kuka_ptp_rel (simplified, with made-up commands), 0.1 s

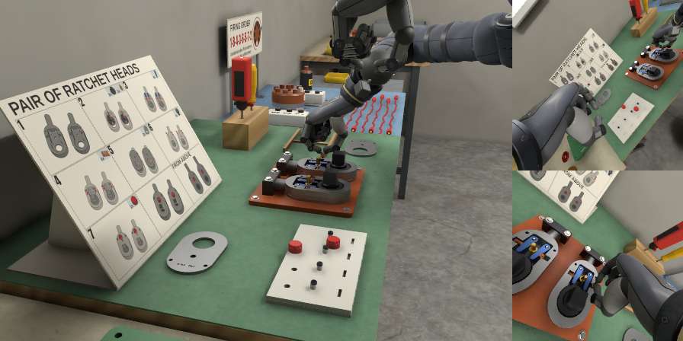R joints 69 65 -79 131 41 -88 87, 468 -263 47, 0 0 -100, 94 -35 0, 0, tips 17 36 107, 19 54 108, 7 44 66, -10 42 59, -22 41 53. L joints 85 44 -45 107 86 -96 19, 502 160 303, -1 0 -100, -76 65 0, 5, tips 18 -33 106, 18 -62 108, 7 -44 74, -10 -40 66, -22 -39 59. Torso joints 681. Base. Camera 681 778 422, -6 -93 -37, -100 6 0

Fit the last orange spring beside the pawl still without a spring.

R: PTP_REL {A1 0.05, A2 0.00, A3 0.07, A4 0.01, A5 0.09, A6 -0.06, A7 -0.04}
L: GRIP(4.9)
